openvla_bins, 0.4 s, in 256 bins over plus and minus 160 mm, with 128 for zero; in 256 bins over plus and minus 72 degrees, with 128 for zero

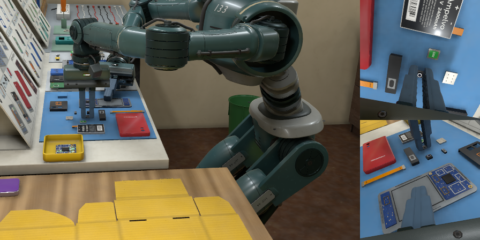R -200 -66 1521, -12 71 -69, -99 -9 7, 0. L -235 -18 1390, -4 94 35, -98 3 -18, 9. Base. Camera 487, 5 -94 -34

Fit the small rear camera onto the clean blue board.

128 128 128 128 128 128 0 126 102 148 128 128 128 19 128 128 128
